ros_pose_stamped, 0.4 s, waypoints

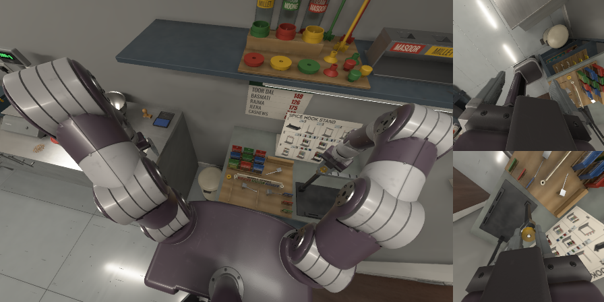R 436 -335 300, 1 0 -100, 62 78 1, 28. L 254 421 392, 0 1 -100, 76 -65 0, 94. Base. Camera 9 17 981, 52 13 -85, 24 -97 0
right_pose: {position: {x: 0.4360, y: -0.3354, z: 0.3000}, orientation: {x: 0.328, y: 0.945, z: 0.002, w: 0.003}}
right_gripper: {position: 0.0284}
left_pose: {position: {x: 0.2539, y: 0.4215, z: 0.3918}, orientation: {x: -0.908, y: -0.419, z: -0.003, w: 0.003}}
left_gripper: {position: 0.0940}
base: {forward: 0.0000, left: 0.0000, turn_left: 0.000}

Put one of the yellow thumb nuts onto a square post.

right_pose: {position: {x: 0.4360, y: -0.3354, z: 0.2900}, orientation: {x: 0.333, y: 0.943, z: 0.003, w: 0.000}}
right_gripper: {position: 0.0000}
left_pose: {position: {x: 0.2543, y: 0.4217, z: 0.3917}, orientation: {x: -0.908, y: -0.419, z: -0.003, w: 0.003}}
base: {forward: 0.0001, left: 0.0002, turn_left: 0.000}
